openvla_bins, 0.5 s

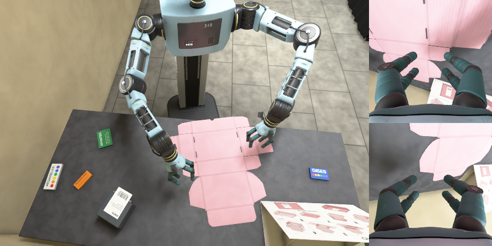R 2 233 905, 40 74 54, 92 -34 -21, 49, tips 19 -33 131, 19 33 131, -19 33 131, -19 -33 131. L 342 94 1006, -21 69 69, 97 5 24, 50, tips 19 33 131, 19 -33 131, -19 -33 131, -19 33 131. Base. Camera 1807, -3 -47 -88

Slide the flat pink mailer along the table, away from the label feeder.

128 126 139 133 121 127 113 128 128 128 128 128 128 128 128 128 128 128 128 128 128 128 128 128 128 114 128 128 128 128 128 128 128 128 128 128 128 128 128 128 128
